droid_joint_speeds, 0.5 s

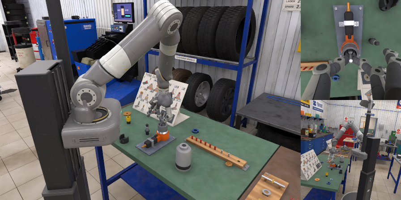R joints -1 46 48 121 -67 43 -48, 389 313 139, -2 4 -100, -57 82 4, 6, tips 0 -16 176, 30 97 176, 0 13 178, -30 95 177. Torso joints 919. Base. Camera 229 -784 752, 8 91 -40, 100 -9 -2

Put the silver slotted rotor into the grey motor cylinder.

[-0.03, 0.03, -0.04, 0.00, -0.03, -0.03, 0.04, 1.00, 0.000, 0.000, 0.000, 0.000, 0.000, 0.000, 0.000, 0.000, 0.000, 0.000, 0.000, 0.000, 0.000, 0.000, 0.000, 0.000]
